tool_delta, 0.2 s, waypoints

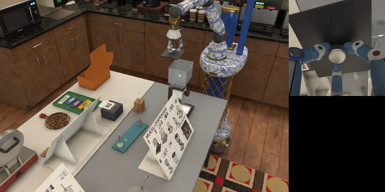R 176 742 1518, 0 100 0, 37 0 -93, 22, tips 0 -19 146, 17 10 146, -16 9 146. Base. Camera 1924, -1 59 81, 100 2 0

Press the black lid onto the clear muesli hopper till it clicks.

R508510504500500500486t500528483i467480474m532480474 B500500500
